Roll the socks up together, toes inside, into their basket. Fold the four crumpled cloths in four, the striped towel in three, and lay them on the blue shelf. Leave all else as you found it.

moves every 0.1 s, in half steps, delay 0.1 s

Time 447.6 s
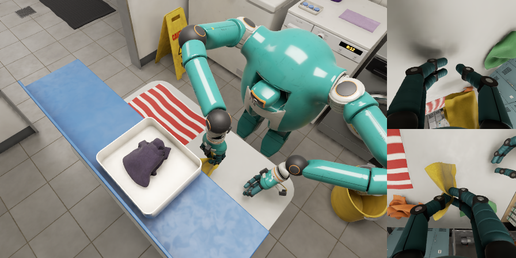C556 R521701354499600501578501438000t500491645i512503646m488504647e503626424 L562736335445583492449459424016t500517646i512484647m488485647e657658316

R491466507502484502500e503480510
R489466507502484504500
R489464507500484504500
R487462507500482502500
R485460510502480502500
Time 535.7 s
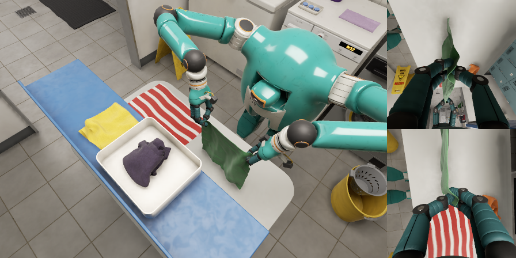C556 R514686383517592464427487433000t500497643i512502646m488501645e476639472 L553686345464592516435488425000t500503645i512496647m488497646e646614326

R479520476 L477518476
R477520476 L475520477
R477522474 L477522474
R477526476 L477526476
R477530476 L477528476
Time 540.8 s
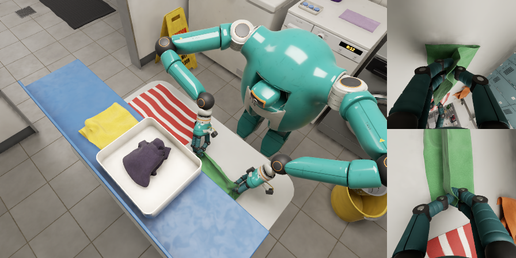C556 R514737378494583445425459447000t500497643i512502646m488502645e475671469 L550737337446584493449460424000t500503645i512496647m488497646e635643315

R504518504496502504500 L504520502496498504500e498522498
R502512502 L502512500498498502500t500470479e498510498
hold
hold
R500498500
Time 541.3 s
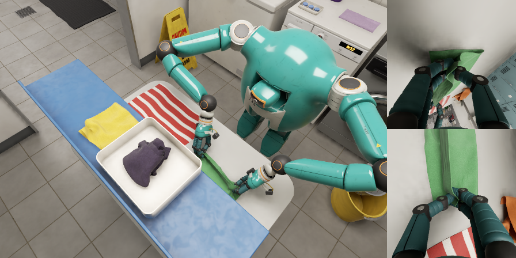C556 R515741379491582443426457449000t500497643i512502646m488502645e475675468 L550741337444582490451457424000t500503645i512496647m488497646e635648314

hold
Rt500523484i500478487m500481488 Lt500472480i500524486m500522486
R500498500t500511492i500490493m500492494 L502498500t500485490i500512493m500510493
R500496500t500494500i500506499m500507500 L502496502t500505498i500496498m500494498
Rt500485503i500514501m500515502 L502496502t500515500i500487500m500486500
R500496500t500483504i500516502m500517503 Lt500517501i500486501m500485501
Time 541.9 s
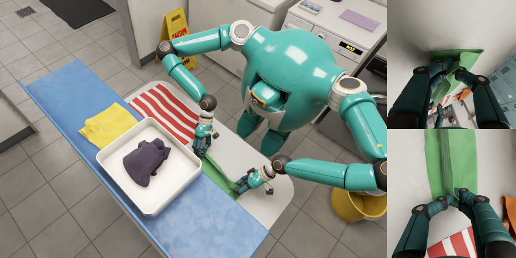C556 R515740379491582443426456449000t500497642i512505645m488502644e475674468 L551740337444582489451457424000t500505644i512494646m488494645e636647314

R500498500t500483504i500513501m500516502 L500498502t500514502i500488501
Rt500494501i500505500m500506500 Lt500505501i500495501m500495501
Rt500499500m500501500 L502500502i500499500m500499500
Rt500503499i500499500m500498500 Lt500498500i500501500m500501500
L500500500
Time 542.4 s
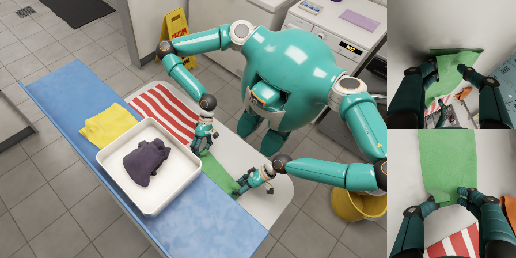C556 R515740379491582443426456449021t500480646i512518646m488519647e475674468 L551740337444582489451457424020t500519645i512482647m488482647e636647314

Lt500499500
Ri500499500
hold
R498500504e500492502 L504500498
R493500511 L511500493
R488498519 L521498488
R485500526 L527500485
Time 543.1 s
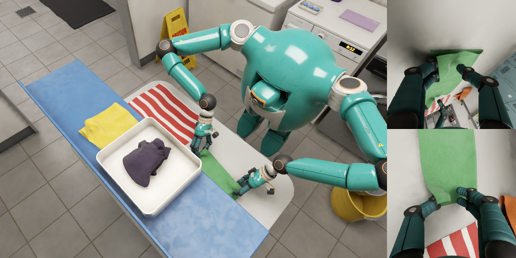C556 R514739379491582443426456449018t500482645i512517646m488517647e475673469 L552739336444582489451457424018t500518645i512483647m488483647e637647315

R483496526 L526496481
R481494526 L526496479
R481492524 L526492481502500498500
R480486520504498496500 L524486481504502496500
R482480516507496493500 L520478482505504493500
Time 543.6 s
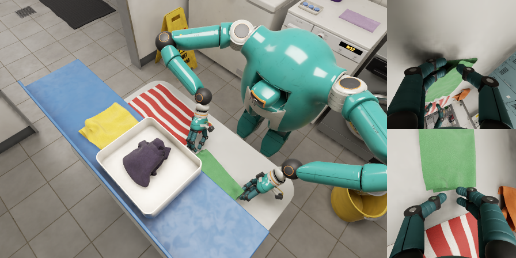C556 R510738386491582443426456449018t500482645i512517646m488517647e474669478 L559738332444582490451458424018t500518645i512483647m488483647e646645315

R485474512507496493500 L514474484507504493500
R489472509507496493500 L511472489507504493500e509466511
R491472507506496495500 L509474491505504493500e513474509
R492478505504498498500 L507478493504502496500
R498492502 L504490498
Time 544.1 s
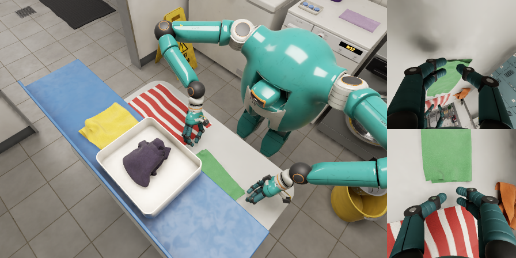C556 R506731390498585448426464444018t500482645i512517646m488517647e474660483 L563732328449586496446464423018t500518645i512483647m488483647e650635318

hold
hold
hold
L494498503500508498500t500507500i500493500m500493500
L490496505498516496500t500513500i500487500m500487500e486492500
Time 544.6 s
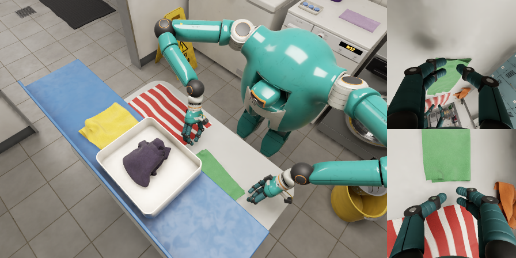C556 R506730390498586449425465443018t500482645i512517646m488517647e474659483 L563730328450586497445466424019t500518645i512483647m488483647e651634318

L487494506497518494500i500488500e484494500
L487494507497518492500e482498498
Re500492500 L485490508497518494500e478488502
R500506502502500498500 L489502509497520492500
L483486508495522494500
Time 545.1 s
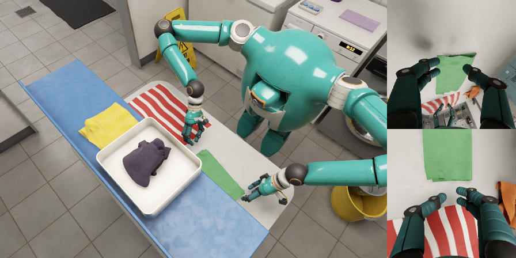C556 R506730390498586449425465443018t500482645i512517646m488517647e474659483 L560729330454589503431467435044t500531645i512470647m488470647e646633318

L485500510497522492500
L481494510497524492500
L481494510495526490500
L481496512495528490500
L479496512495528490500
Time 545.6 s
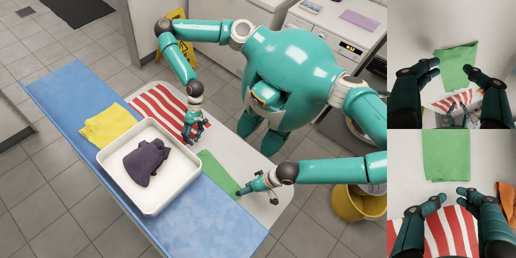C556 R506730390499586449425465443018t500482645i512517646m488517647e474658483 L555728332463592509416471454044t500531645i512470647m488470647e639630319

L477496513495530490500
L475496513495532490500
L475498515495532489500
L475498515495532489500e452502505
L473498515495534489500e451500507
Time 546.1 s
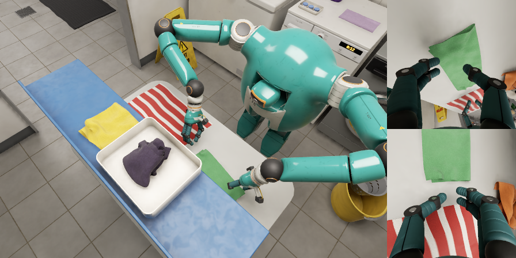C556 R506730390499586449425465443018t500482645i512517646m488517647e474658483 L549727336475596514404478481044t500531645i512470647m488470647e628632319

L474498517493536491500
L472498517493536493500
L472502517491534493500
L472504519491534495500
L470504519492534497500
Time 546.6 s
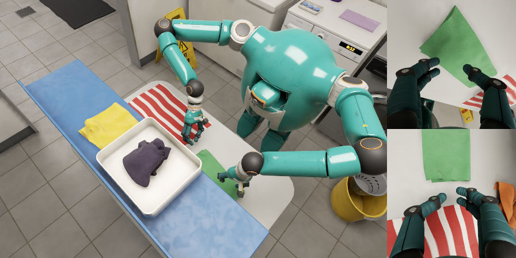C556 R506730390499586449425465443018t500482645i512517646m488517647e474658483 L542727341487598513402486515044t500531645i512470647m488470647e615633321

L472506517492534497500
L472506517492532497500
L474508517491530495500
L474508517492530497500
L477510515492528497500
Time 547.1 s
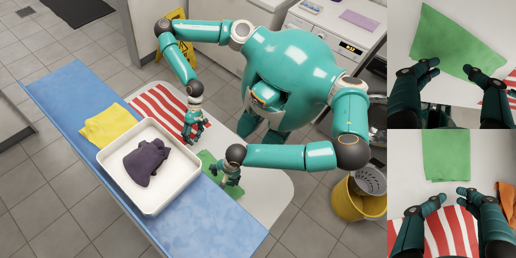C556 R506730390499586449425465443018t500482645i512517646m488517647e474658483 L535729345495599508411491545044t500531645i512470647m488470647e604635325

L479510514492526497500
L481510514494524497500
L483510512494524497500
L487512509496522498500e475506515
L489512507496520498500
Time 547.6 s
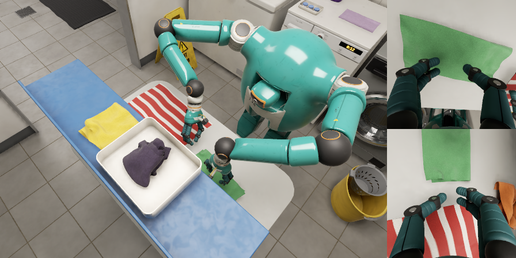C556 R506730390499586449425465443018t500482645i512517646m488517647e474658483 L530731349499600503424497565044t500531645i512470647m488470647e595638330

L489518507496516498500
L491526507498514498500
L493530507498514498500
L493530507498514500500
L496520504500508500500
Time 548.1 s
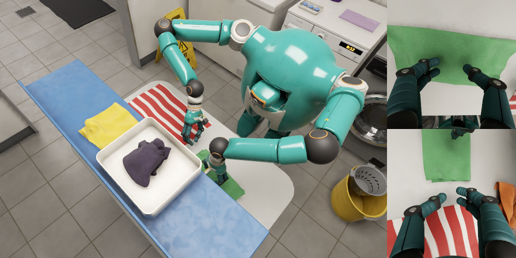C556 R506730390499586449425465443018t500482645i512517646m488517647e474658483 L527738351500600500435500576044t500531645i512470647m488470647e590642332

hold
hold
L502510500
L502518500
L502516500
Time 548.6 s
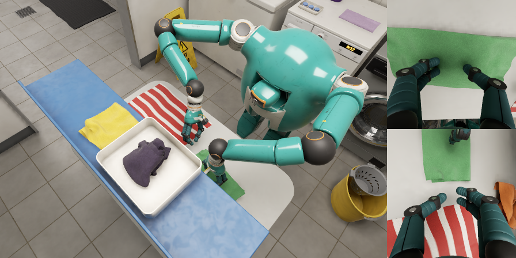C556 R506730390499586449425465443018t500482645i512517646m488517647e474658483 L527740351500600500437500577044t500531645i512470647m488470647e589644333

hold
hold
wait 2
L500502500
L500504500
L500504500
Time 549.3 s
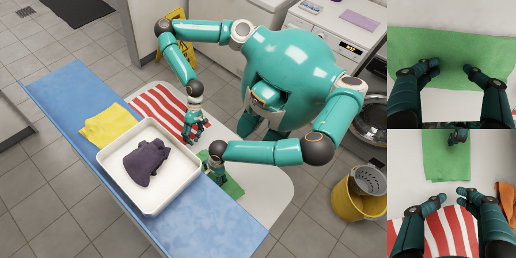C556 R506730390499586449425465443018t500482645i512517646m488517647e474658483 L528742351500600501437500577044t500531645i512470647m488470647e589645333

L500504498
L500504500
L500504500
hold
R500500500
hold
hold
Lt500495500i500505500m500505500
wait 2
